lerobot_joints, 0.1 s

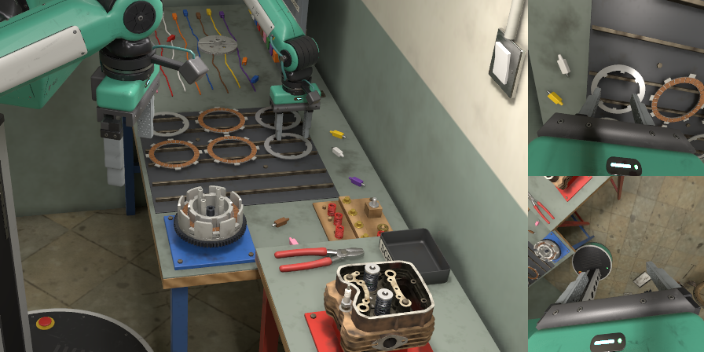R joints 156 82 -132 124 -70 105 -139, 394 -423 503, 0 0 -100, 0 -100 0, 110. L joints 63 65 -100 97 -107 57 -28, 494 426 48, 0 -1 -100, -91 -41 0, 56. Torso joints 769. Base. Camera 728 -1354 1138, -14 82 -56, 98 20 5
{"right_j1.pos": 156.1, "right_j2.pos": 81.6, "right_j3.pos": -131.7, "right_j4.pos": 123.5, "right_j5.pos": -69.7, "right_j6.pos": 105.3, "right_j7.pos": -138.7, "right_grip.pos": 100, "left_j1.pos": 63.1, "left_j2.pos": 65.2, "left_j3.pos": -100.0, "left_j4.pos": 97.1, "left_j5.pos": -107.4, "left_j6.pos": 57.3, "left_j7.pos": -27.7, "left_grip.pos": 51, "t1.pos": 769.1, "forward.pos": 0.0, "left.pos": 0.0, "turn_left.pos": 0.0}

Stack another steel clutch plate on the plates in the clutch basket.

{"right_j1.pos": 156.1, "right_j2.pos": 81.6, "right_j3.pos": -131.7, "right_j4.pos": 123.6, "right_j5.pos": -69.7, "right_j6.pos": 105.3, "right_j7.pos": -138.6, "right_grip.pos": 100, "left_j1.pos": 62.2, "left_j2.pos": 65.0, "left_j3.pos": -100.3, "left_j4.pos": 96.8, "left_j5.pos": -108.2, "left_j6.pos": 56.5, "left_j7.pos": -27.5, "left_grip.pos": 51, "t1.pos": 769.1, "forward.pos": -0.1, "left.pos": 0.2, "turn_left.pos": 0.0}
